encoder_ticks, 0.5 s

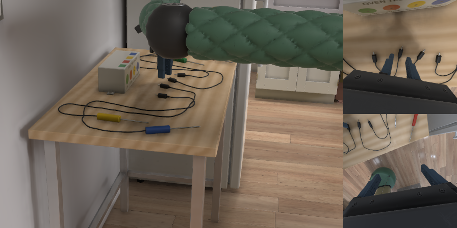R joints 136 81 -119 120 -76 101 -142, 580 -504 286, 0 0 -100, 0 -100 0, 110. L joints 88 2 -94 77 89 -85 63, 788 -250 51, 0 0 -100, -20 -98 0, 32. Torso joints 495. Camera 306 1262 562, 27 -89 -38, -95 -30 2
3597,2969,694,3408,1181,3197,434,110,3054,2072,977,2921,3060,1079,2767,32,495

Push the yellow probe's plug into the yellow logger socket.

3597,2969,694,3408,1180,3197,434,110,3040,2071,972,2918,3048,1088,2766,32,495
